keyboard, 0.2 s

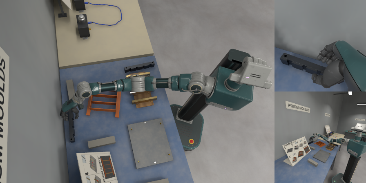R -293 1210 370, 6 91 -40, -99 0 -15, 40, tips 15 20 124, 21 75 125, 4 74 125, -12 75 122, -28 77 109. Base. Camera 1294, 7 91 42, 100 -8 0

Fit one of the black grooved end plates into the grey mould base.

> a7 f13 s13 q1 x1
